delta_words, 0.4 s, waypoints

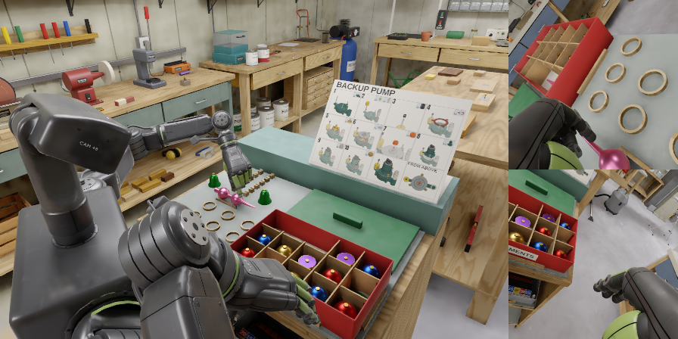R -4 406 304, 0 100 0, 87 0 49, 96, tips 15 -12 123, 21 106 124, 4 106 125, -13 107 122, -28 104 102. L -76 596 945, 7 100 3, -40 0 92, 29, tips 15 -16 125, 15 -77 125, 7 -43 74, -10 -40 66, -21 -39 59. Base. Camera 1531, -1 48 87, 100 3 0

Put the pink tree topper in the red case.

R away 1 L right 1 down 28 away 1 tipaway 0 open 2t500501500i500499500m500500499r500500500l499500499 B500500500
